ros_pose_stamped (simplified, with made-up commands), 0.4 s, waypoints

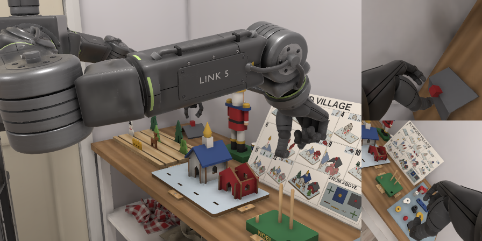R 501 -400 1047, 0 0 -100, 83 56 0, 24, tips 13 14 91, 14 65 91, 5 36 62, -9 34 55, -18 33 50. L 574 628 846, -6 25 -97, -98 -21 0, 36, tips 13 -15 104, 20 -63 105, 6 -64 105, -9 -34 55, -18 -32 50. Base. Camera 203 -954 1280, 19 94 -27, 98 -21 -4
right_pose: {position: {x: 0.5006, y: -0.3997, z: 1.0472}, orientation: {x: -0.468, y: -0.884, z: 0.002, w: 0.001}}
right_gripper: {position: 0.0244}
right_thumb: {thumb_x: 0.0132, thumb_y: 0.0135, thumb_z: 0.0910}
right_index: {index_x: 0.0135, index_y: 0.0648, index_z: 0.0911}
right_middle: {middle_x: 0.0054, middle_y: 0.0363, middle_z: 0.0619}
right_ring: {ring_x: -0.0086, ring_y: 0.0335, ring_z: 0.0554}
right_little: {little_x: -0.0181, little_y: 0.0327, little_z: 0.0497}
left_pose: {position: {x: 0.5735, y: 0.6277, z: 0.8464}, orientation: {x: -0.771, y: 0.623, z: 0.102, w: 0.081}}
left_gripper: {position: 0.0356}
left_thumb: {thumb_x: 0.0125, thumb_y: -0.0153, thumb_z: 0.1043}
left_index: {index_x: 0.0196, index_y: -0.0634, index_z: 0.1052}
left_middle: {middle_x: 0.0055, middle_y: -0.0636, middle_z: 0.1054}
left_ring: {ring_x: -0.0087, ring_y: -0.0340, ring_z: 0.0551}
left_little: {little_x: -0.0181, little_y: -0.0324, little_z: 0.0501}
base: {forward: 0.0000, left: 0.0000, turn_left: 0.000}

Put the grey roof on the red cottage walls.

right_pose: {position: {x: 0.5005, y: -0.3997, z: 1.0471}, orientation: {x: -0.468, y: -0.884, z: 0.002, w: 0.001}}
right_gripper: {position: 0.0246}
right_thumb: {thumb_x: 0.0131, thumb_y: 0.0135, thumb_z: 0.0910}
right_index: {index_x: 0.0136, index_y: 0.0649, index_z: 0.0911}
right_middle: {middle_x: 0.0054, middle_y: 0.0365, middle_z: 0.0617}
right_ring: {ring_x: -0.0087, ring_y: 0.0335, ring_z: 0.0554}
right_little: {little_x: -0.0180, little_y: 0.0327, little_z: 0.0494}
left_pose: {position: {x: 0.5734, y: 0.6274, z: 0.8368}, orientation: {x: -0.772, y: 0.623, z: 0.099, w: 0.082}}
left_gripper: {position: 0.0357}
left_thumb: {thumb_x: 0.0127, thumb_y: -0.0149, thumb_z: 0.1043}
left_index: {index_x: 0.0196, index_y: -0.0636, index_z: 0.1052}
left_middle: {middle_x: 0.0055, middle_y: -0.0638, middle_z: 0.1054}
left_ring: {ring_x: -0.0088, ring_y: -0.0341, ring_z: 0.0547}
left_little: {little_x: -0.0177, little_y: -0.0329, little_z: 0.0497}
